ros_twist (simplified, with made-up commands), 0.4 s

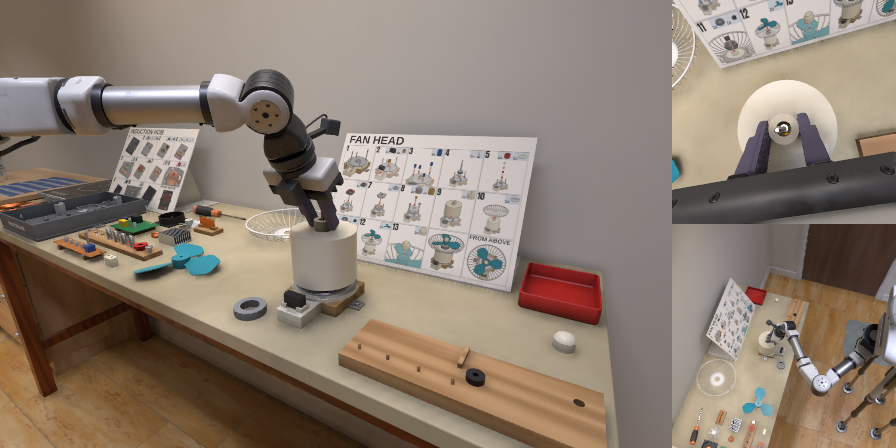R 796 23 949, 50 0 -86, 0 -100 0, 31. Base. Camera 314 -320 1140, 79 52 -32, 54 -84 -3

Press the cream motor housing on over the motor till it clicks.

twist: {linear: {x: 0.000, y: -0.001, z: -0.051}, angular: {x: 0.00, y: 0.00, z: 0.00}}
gripper: {position: 0.000}
cmd_vel: {linear: {x: 0.000, y: 0.000}, angular: {z: 0.000}}
